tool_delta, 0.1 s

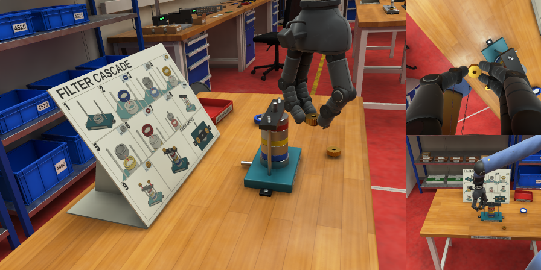R 178 234 575, 0 100 0, -51 0 86, 21, tips 0 -22 176, 15 21 178, -15 22 178. Base. Camera 1254, -4 41 91, 100 9 0

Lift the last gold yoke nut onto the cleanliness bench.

R492475527500500545485t500509497i500492497m500493498 B500500500
